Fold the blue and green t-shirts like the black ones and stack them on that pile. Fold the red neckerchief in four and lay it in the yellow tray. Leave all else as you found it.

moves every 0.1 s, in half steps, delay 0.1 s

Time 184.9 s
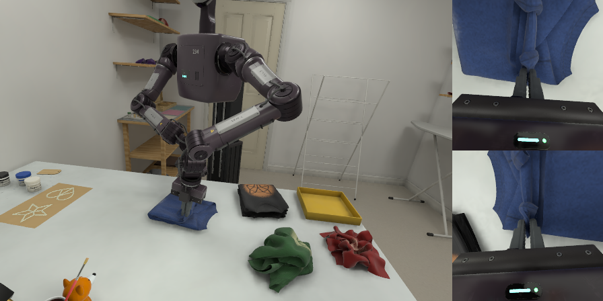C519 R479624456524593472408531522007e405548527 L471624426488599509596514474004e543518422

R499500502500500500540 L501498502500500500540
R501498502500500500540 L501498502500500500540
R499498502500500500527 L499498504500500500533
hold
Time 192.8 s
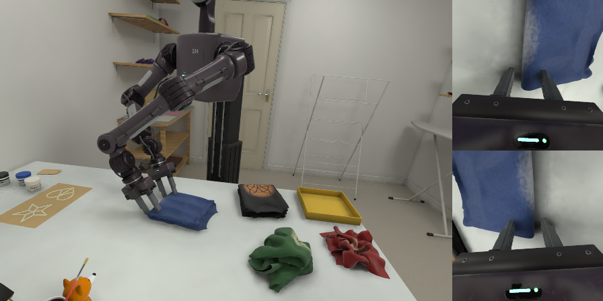C519 R449630465540587471415547523045e385545547 L440630435547588496585453477044e462520439

R513502499 L513500499
R515502498501500498489 L517500498501500498489
R517502498 L517502498
R511500497498500499495 L511500499500500500495
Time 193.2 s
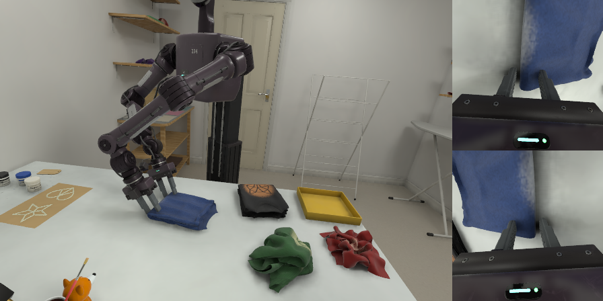C519 R450630465540587471415547524034e386545547 L441630435547588496585453477034e463520438

R506500500 L506500500
R504502501500500500495 L506500502500500500495
R504502501 L506500502
R506502500500500500495 L506500500500500500495
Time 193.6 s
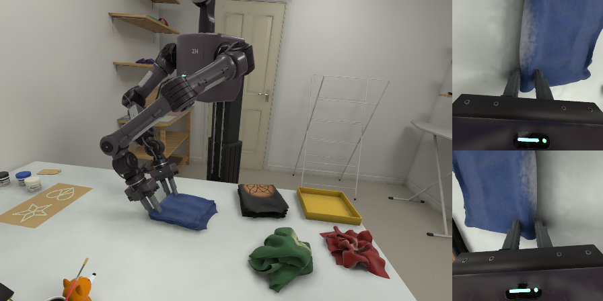C519 R452630465540587471415547523024e387546546 L443631435547588496585453477024e464520437

L509502498
R506502500500500500495 L508502500500500500495
R506502500 L508502500
R506502502500500500495 L506502500500500500495
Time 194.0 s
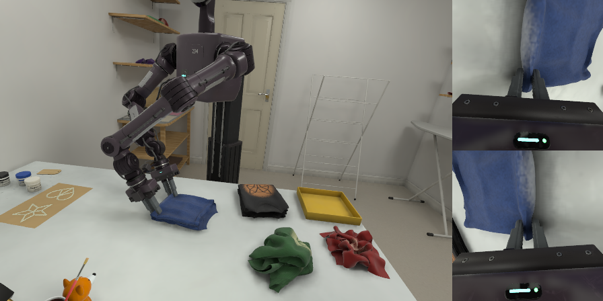C519 R453631464540587471415547523015e388546546 L444631434548588496585453477015e464520436

R506500500 L506500500
R506500500 L506498500
hold
hold
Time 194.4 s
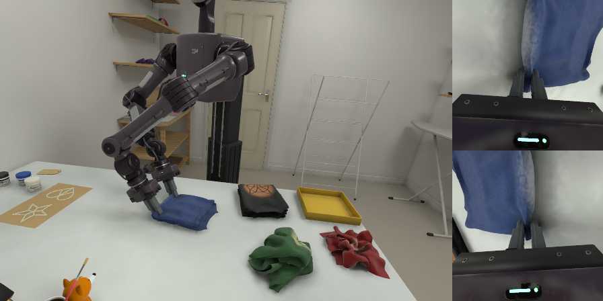C519 R454631464540587471415547523010e388546545 L445631434548588496585453477011e465520436

R501500502500500500495 L501498502500500500495
R501500502500500500495 L501498502500500500495
hold
hold
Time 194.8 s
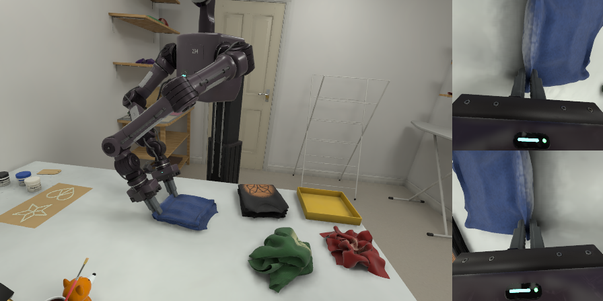C519 R454631464540587471415547523007e388546545 L445631434548588496585453477008e465520436

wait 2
R506488500501500504500 L504488501501500504500
R511474499502500509500 L508474500502500509500
R511464499504500509500 L511466499501500511500
R511460499504500509500 L509462498501500511500e525458461
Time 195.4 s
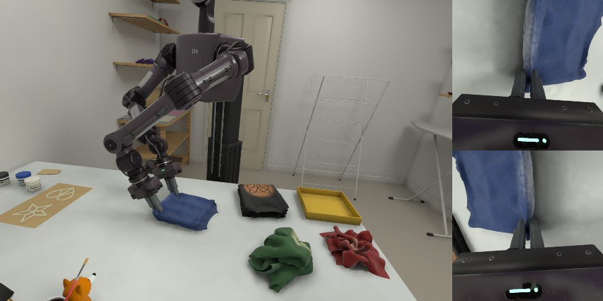C519 R455626464536589472413543524007e388546544 L446627434543590497587457476008e470515429

R509458498501500511500 L509458498504500509500e520452466
R506456500503500511500 L510456501504500509500e530456467
R504452501503500511500 L510452501503500511500
R504450501503500513500 L508450500503500511500
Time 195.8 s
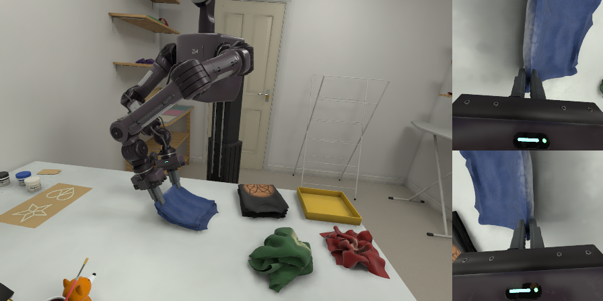C519 R456616463529592474410535525007e388544539 L448617433536593499590465475008e478505420

R504446501505500514500e505484458 L506446500505500514500
R500442500504498516500 L504442501505498514500
R495440503505492514500e501470452 L502438501503492513500
R491434504503486513500e486448444 L498434499501486513500e540452482
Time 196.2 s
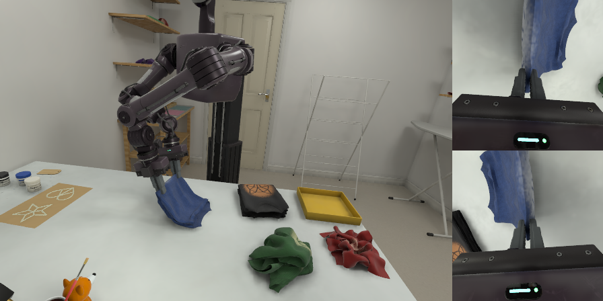C519 R456604463520595477406525523007e389540531 L448604433526597502594476477007e489497414

R482430504503482513500e475428441 L498428499503484511500e537442487
R478428504503482513500e474416445 L498424499503482511500e542450489
R472428503503482513500e474408451 L496426499501480513500
R472434503503480513500e476406460 L496430499501480513500e547464494
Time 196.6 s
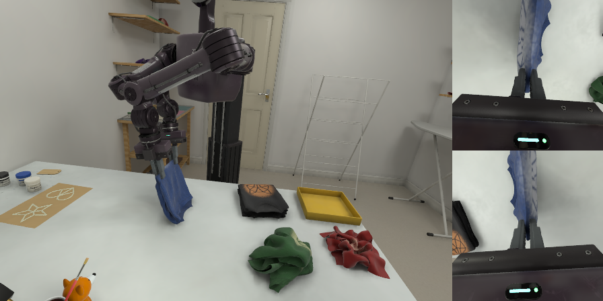C519 R452590463514597479402517512007e385527521 L448590432517598506598484488007e497487412

R470446502503480513500e481416470 L496442499501480513500e541460495
R471454500501478513500e487426480 L496454501500478515500e540472498
R473460499498476514500e490432485 L495462503498478514500
R474466497494476515500e492436490 L495466503494476515500
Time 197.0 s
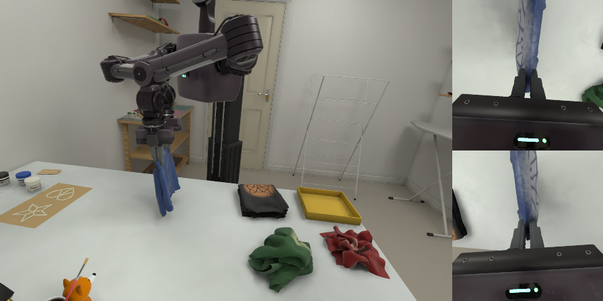C519 R446579463507598482400506496007e380508514 L447578432505600508600495504007e507480411

R474468497493476517500e494436492 L497470503494476515500
R474468497493476517500e498432493 L497470503494476515500
R476472498494476515500e497434497 L495472503494476515500
R474474497494476515500e500436500 L497474503494478515500
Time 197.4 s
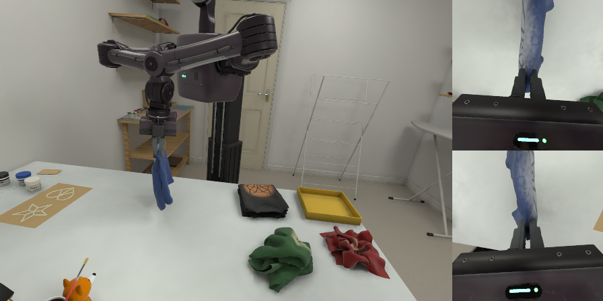C519 R440571461498597477403492476007e379490512 L446571432491600502597508524007e519479411

R472474496494478515500e501440502 L497474503494478515500
R474476495494478515500e503440505 L497476503494478515500
R476480496494478515500e505444505 L496480505494478515500
R476480496494478513500e506450508 L498482506494478513500
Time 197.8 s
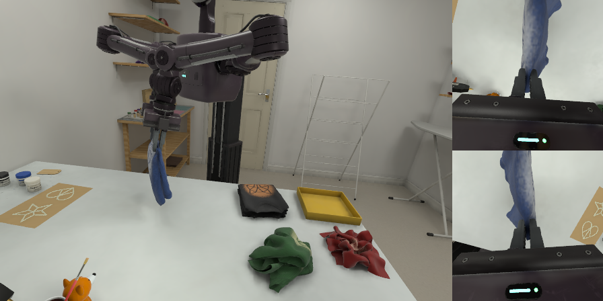C519 R434567460492596472409481462007e379480513 L445567432481598496591519538007e524478411

R478482496494480513500e501460511 L498484506494480513500
R478486496494480513500 L496486505494482513500
R478488496494480513500 L496486505494482513500
R478488496495482511500 L498488506495482511500
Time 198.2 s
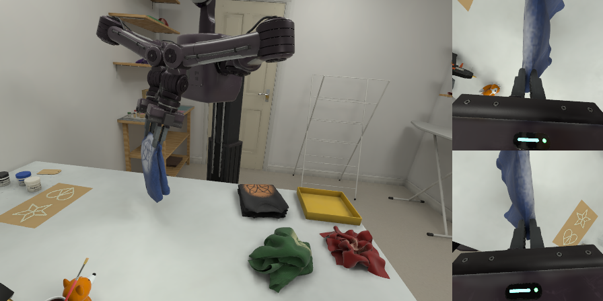C519 R429563458487593466420470448007e380470516 L445563432472595487580530551007e529479412

R480490497495484511500 L500492506495484511500
R482492497495486511500 L500494506495484509500
R485494496497486510500 L500494506497486510500
R486496496497486510500 L498494506497488510500
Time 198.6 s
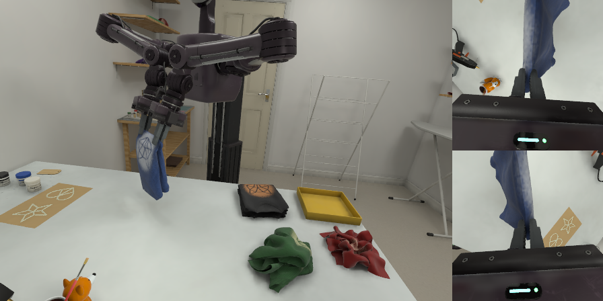C519 R425562457484591462428463442007e379469517 L445562433467593482572537559007e530479413

R486496496496488507500 L500496506496488507500
R488496499496490505500 L500496506496488505500
R491498502499494504500
R499500504499498502500 L499498504499498502500
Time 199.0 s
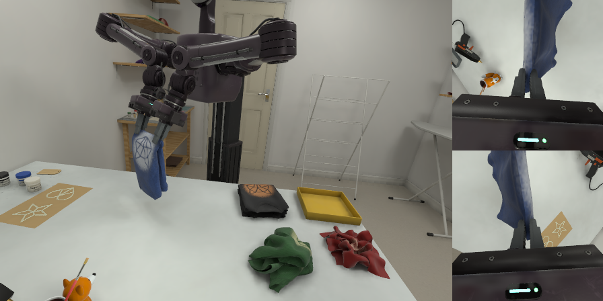C519 R422561456483589459435458436007e378468519 L445561434464590477565542564007e530480412

hold
hold
hold
hold
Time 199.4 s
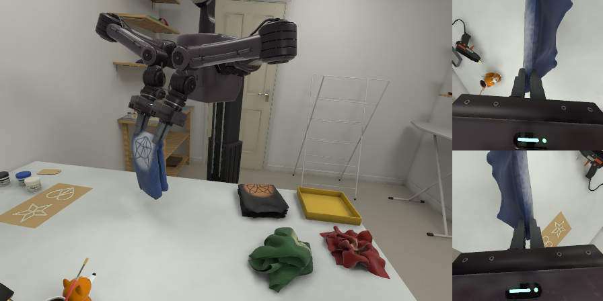C519 R423561456482589459435458436007e378468519 L445561433464590477564542564007e530480412

hold
hold
R499498504
hold
hold
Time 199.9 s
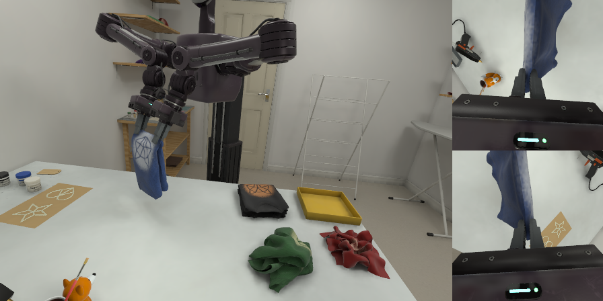C519 R422561456483589459435458436007e377468519 L445561434464590477564542564007e530480412

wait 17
B499501503
B495504512
B490508523
B485511534
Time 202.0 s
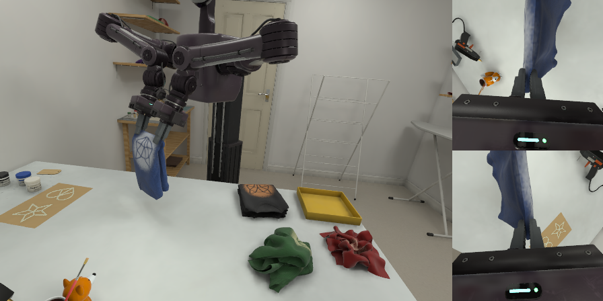C519 R425562455484589458437458435007e381468515 L448562433465590476563542566007e538480415

B481514545
B477517554
B473520561
B471522567
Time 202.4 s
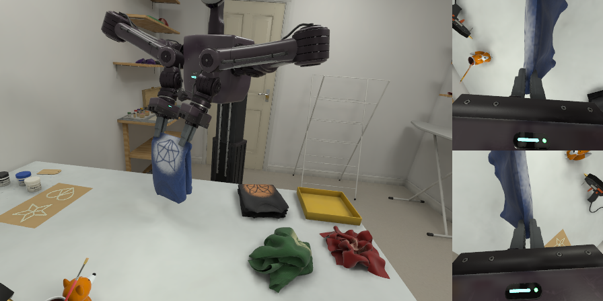C519 R446561450489589456445458428007e393468505 L471561431468590472554542573007e559480423

B469522572
B467523575
B467523576
B467523575
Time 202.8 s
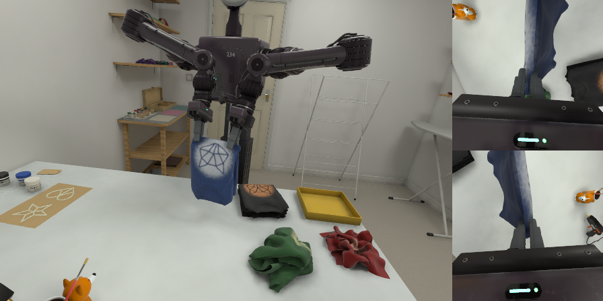C519 R483562446499589455462458417007e418468489 L512562433475590465537542583007e599480445

B468523573
B470522568
B474519562
B477517555
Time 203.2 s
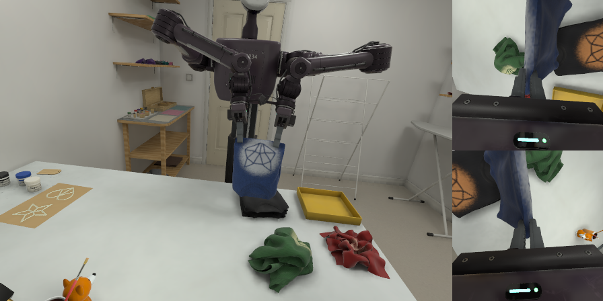C519 R524561453510589456484458411007e454468478 L556561448484590460515542589007e640480483

B480514546
B485511536
B490508525
R496500501 B494505513
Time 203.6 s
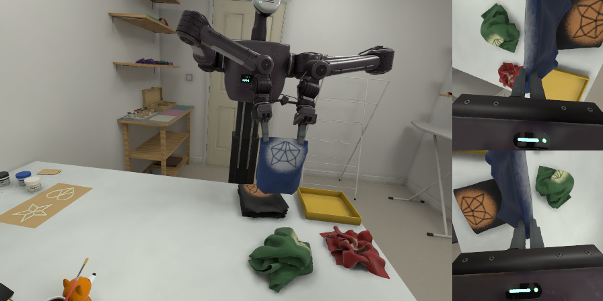C519 R545561461515589458496458409007e469468476 L576561460489590458503542590007e653480503

hold
hold
hold
hold
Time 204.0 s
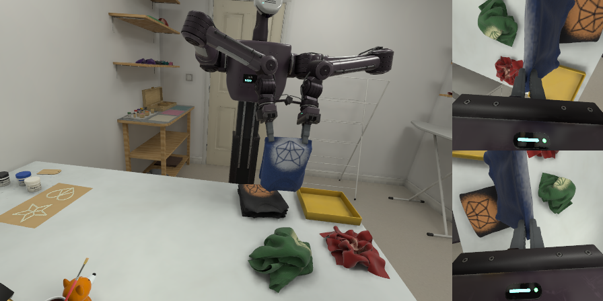C519 R546562461516589458497458409007e470468476 L578561460490590458502542591007e654480504

hold
R501498504
hold
hold
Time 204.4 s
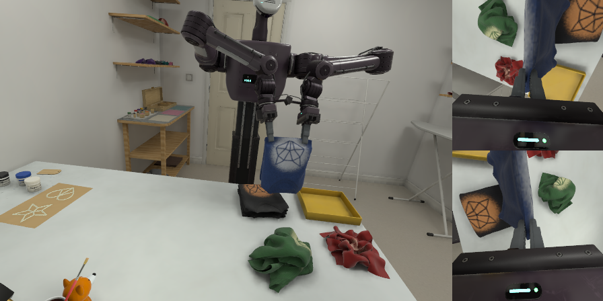C519 R547562462516589458497458409007e471468476 L578561461490590458502542591007e655480505

hold
hold
hold
hold
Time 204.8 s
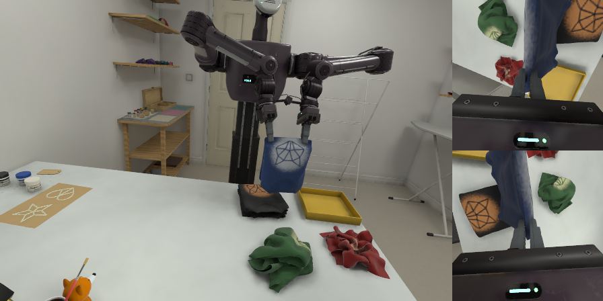C519 R546562461516589458497458409007e471468476 L578561461490590458502542591007e655480505

hold
hold
hold
hold
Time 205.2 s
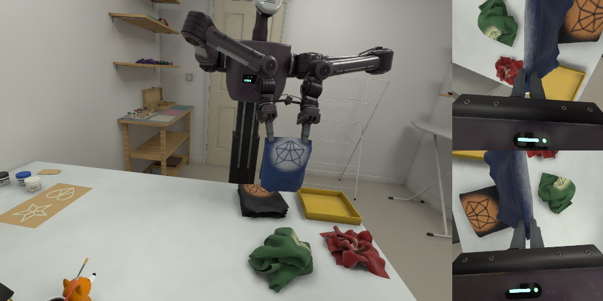C519 R547562461516589458497458409007e471468476 L578561461490590458502542591007e655480505

hold
hold
hold
hold
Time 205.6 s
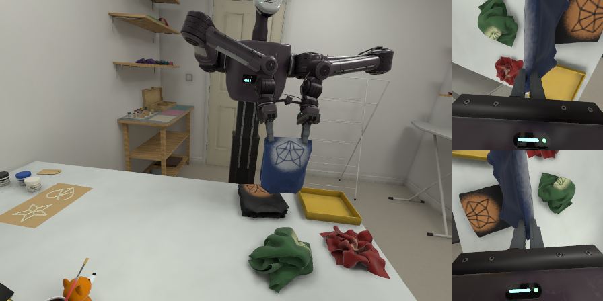C519 R547562461516589458497458409007e471468476 L578561461490590458502542591007e655480505

hold
hold
hold
hold
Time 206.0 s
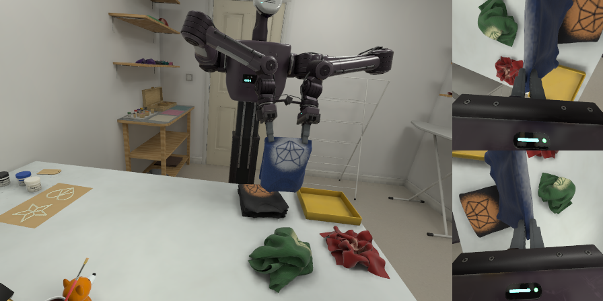C519 R547562461516589458497458409007e471468476 L578561461490590458502542591007e655480505

hold
hold
hold
hold
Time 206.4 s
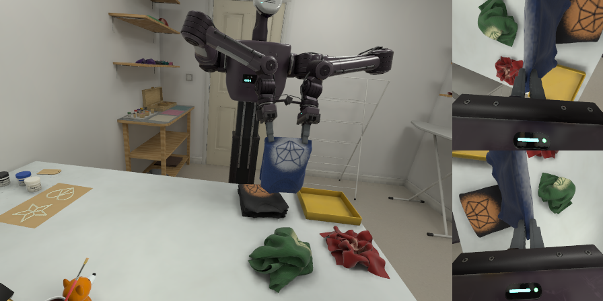C519 R547562461516589458497458409007e471468476 L578561461490590458502542591007e655480505

hold
hold
hold
hold
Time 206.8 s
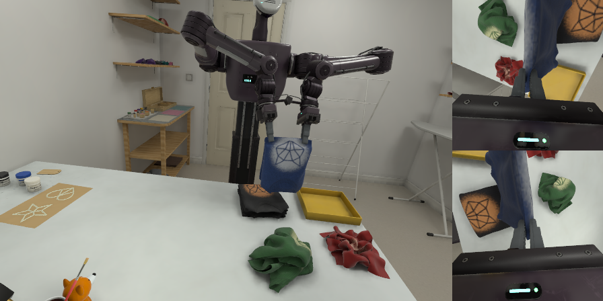C519 R547562461516589458497458409007e471468476 L578561461490590458502542591007e655480505

hold
R485498494500498500500 L485498496500498500500
R473498484500494500500 L472498488500494500500
R465500476500492500500 L463500484500492500500
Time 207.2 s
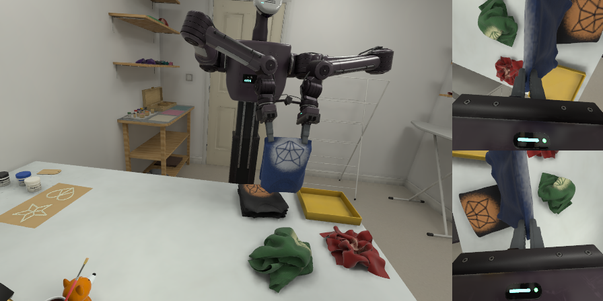C519 R546562461516589458498458409007e469468476 L577561460490590458502542591007e653480503

R462500471500492500500 L460500479498492499500
R465500468500492500500 L461500475498492499500
R468500466498490499500 L466500474500490500500
R473500464498490499500 L472502472500488500500
